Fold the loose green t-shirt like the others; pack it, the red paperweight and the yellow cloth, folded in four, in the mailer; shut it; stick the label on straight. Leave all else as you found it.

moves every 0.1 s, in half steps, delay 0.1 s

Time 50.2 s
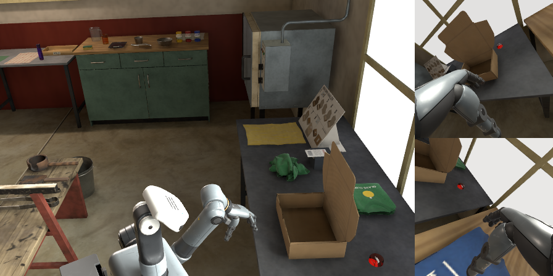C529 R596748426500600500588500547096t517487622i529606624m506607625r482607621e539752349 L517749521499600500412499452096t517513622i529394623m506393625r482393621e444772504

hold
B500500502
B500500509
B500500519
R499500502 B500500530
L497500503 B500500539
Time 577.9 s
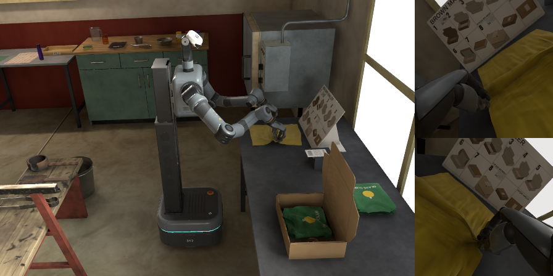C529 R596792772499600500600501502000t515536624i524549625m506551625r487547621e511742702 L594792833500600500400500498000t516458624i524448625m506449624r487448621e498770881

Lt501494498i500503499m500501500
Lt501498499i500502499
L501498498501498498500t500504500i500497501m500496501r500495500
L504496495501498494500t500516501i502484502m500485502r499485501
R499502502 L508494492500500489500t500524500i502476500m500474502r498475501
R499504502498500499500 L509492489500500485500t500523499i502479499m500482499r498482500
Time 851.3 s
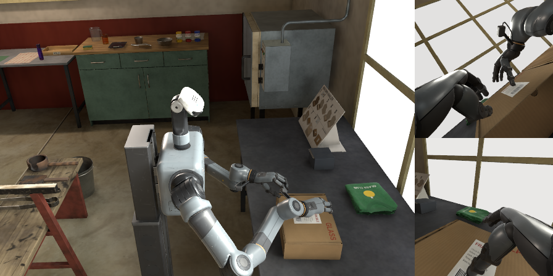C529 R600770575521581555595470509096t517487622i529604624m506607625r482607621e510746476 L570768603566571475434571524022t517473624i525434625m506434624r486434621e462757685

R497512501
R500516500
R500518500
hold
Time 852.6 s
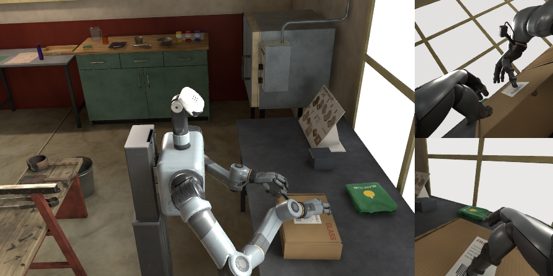C529 R599771576520581555595470509096t517487622i529604624m506607625r482607621e509747476 L570768603566571475434571524022t517473624i525434625m506434624r486434621e462757685

R485496500
R482500501
R484502502
R491510500
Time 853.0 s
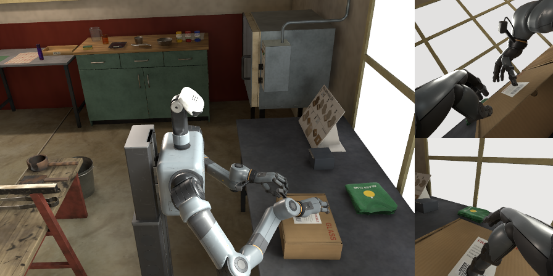C529 R596770576521581555595469509096t517487622i529604624m506607625r482607621e508747475 L570768603566571475434571524022t517473624i525434625m506434624r486434621e462757685

R497514501
R500516500
R500516500
R500512500
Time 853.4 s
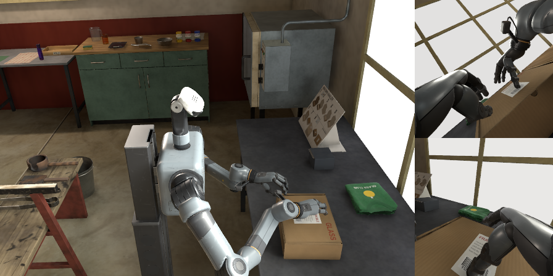C529 R595773576521581555595469509096t517487622i529604624m506607625r482607621e506749475 L570768603566571475434571524022t517473624i525434625m506434624r486434621e462757685

hold
hold
hold
R499498502 L501494503t500505500i501494500m500494500r499494500
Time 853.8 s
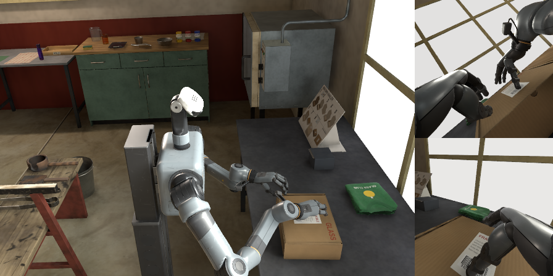C529 R595773575520581555595470509096t518487622i529604624m506607625r482607621e506748475 L570768603566571475434571524022t517473624i525434625m506434624r486434621e462757685

R499486502 L501488507t500511500i501489500m500489500r499489500
R499468502e510482491 L501480512t500516500i501485500m500484500r499488500
R498456499e515472487 L500476515t500517500i502483500m500483500r499486501
R495454491498500499500e509470484 L501474518499500502500t500518500i502483500m500483500r499484501
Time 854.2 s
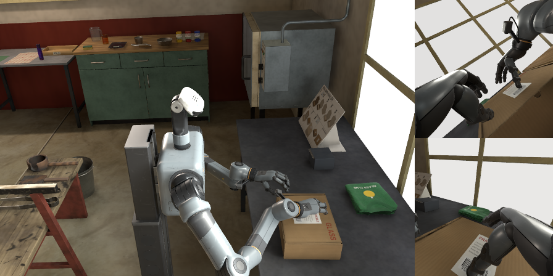C529 R595770576521581555595470509096t517487622i529604624m506607625r482607621e507747474 L570766604566571475434571524043t517483624i526424625m506423624r485424621e462756687

R495456482496498498500 L504474521501500503500t500518500i501485500m500483500r498481500
R492462473493498497500 L506476525503500508500t500517498i502484499m500483500r498480499
R490468469491498496500 L508476526504500511500t500513498i501487499m500486500r499488499
R489472466491498496500 L511478525506500511500m500492500r499492499
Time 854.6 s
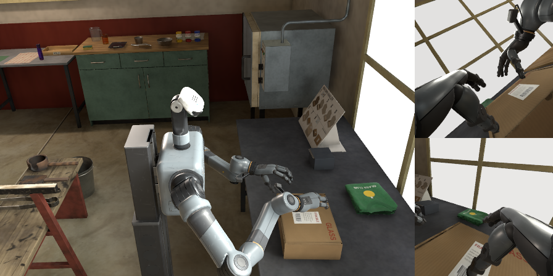C529 R594760571522583552594468511096t517487622i529604624m506607625r482607621e507738468 L571760610563574476431568525092t517507623i529399625m506398625r482398621e466746695

R489474465490498498500 L511480525506500511500e532436536
R488476462490498498500 L511478525504500511500
R488474462491498496500 L510480526504500511500r500499500
R488476464491498496500 L508480526504500511500i500498499
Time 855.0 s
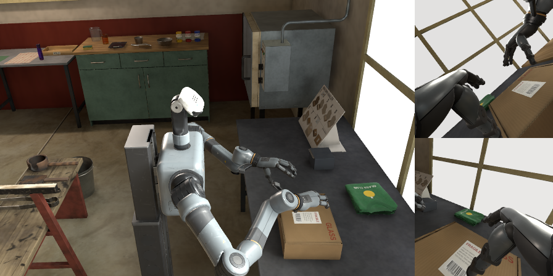C529 R592755563523586546593467514096t517487622i529604624m506607625r482607621e504730462 L574755615557579478426561527096t517513622i529396624m506393625r482393621e471732702

R488478462490498498500 L510480526506500511500
R488480462488498497500 L512480527506500511500
R488480462490498498500 L512482527504500511500
R487482459490498498500 L512482527504498511500
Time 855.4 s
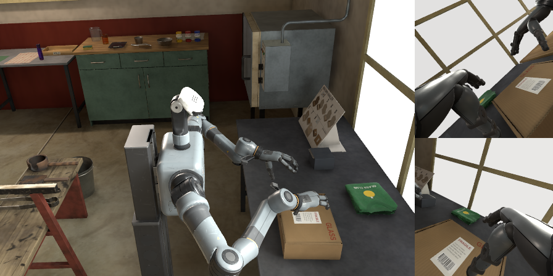C529 R589750554525588540592466518096t517487622i529604624m506607625r482607621e499721457 L576751621550584481421554530096t517513622i529398625m506393625r482393621e474718705

R486484459490498498500 L509482528504498511500
R486488459490500498500 L509482528504500511500
R487488459492500499500e469450486 L511484529506500511500
R487490459492500499500e467446485 L513484530506500511500
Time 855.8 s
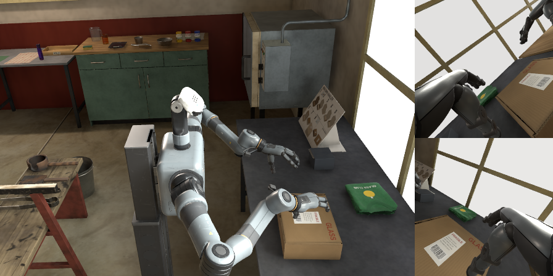C529 R586747545526590534592466521096t517487622i529604624m506607625r482607621e492711453 L578748627543589483417546531096t517513622i529398625m506393625r482393621e474702706

R487490459490500498500 L512486532504500511500
R486492457490500498500 L511486529504500511500
R487490459490500498500 L510484526504500511500
R488492468 L509488524503500508500
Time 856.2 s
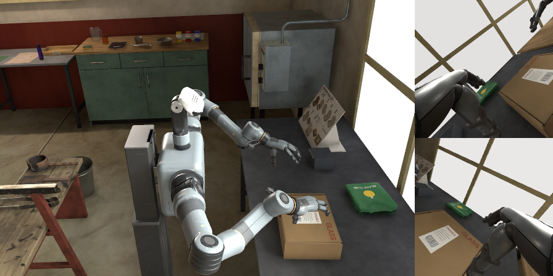C529 R584745537528592529591465523096t517487622i529604624m506607625r482607621e486702451 L580745632536592486414539532096t517513622i529398625m506393625r482393621e474692705

R493494477496500500500 L508490517504500506500
R497496488
L501498503
hold
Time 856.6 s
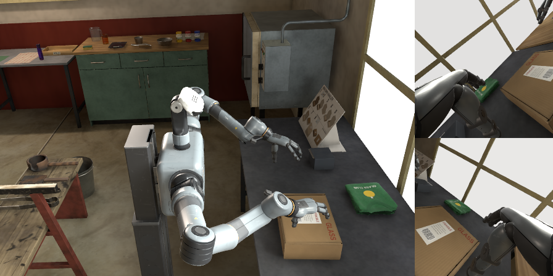C529 R583744531528593525591466524096t517487622i529604624m506607625r482607621e481694451 L581743636532594488412534533096t517513622i529398625m506393625r482393621e474690704

hold
hold
hold
L498500499
hold
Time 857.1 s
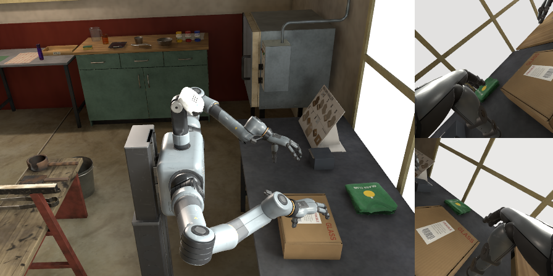C529 R583744531528593525591466524096t517487622i529604624m506607625r482607621e481695451 L581743636532594488412534533096t517513622i529398625m506393625r482393621e474690704

L498500499
hold
hold
hold
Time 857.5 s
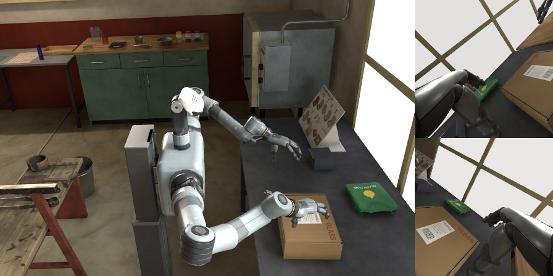C529 R583744531528593525591466524096t517487622i529604624m506607625r482607621e481695451 L581743636532594488412534533096t517513622i529398625m506393625r482393621e473690704

hold
hold
hold
hold
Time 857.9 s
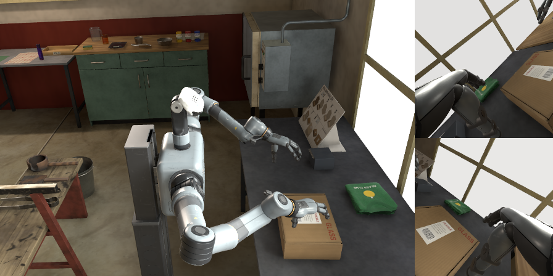C529 R583744531528593525591466524096t517487622i529604624m506607625r482607621e481695451 L581743636532594488412534533096t517513622i529398625m506393625r482393621e473690704

hold
hold
hold
hold
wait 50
done
